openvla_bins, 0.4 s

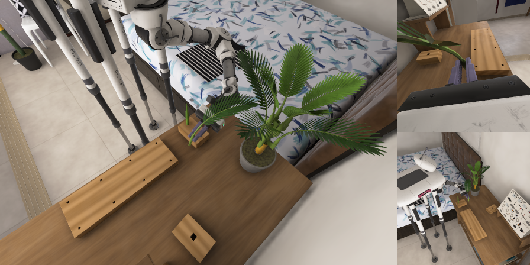R -20 17 688, -66 74 -15, -74 -61 28, 11. Base. Camera 754, 2 -52 -85

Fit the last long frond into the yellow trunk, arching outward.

195 89 130 131 104 92 0 128 128 128
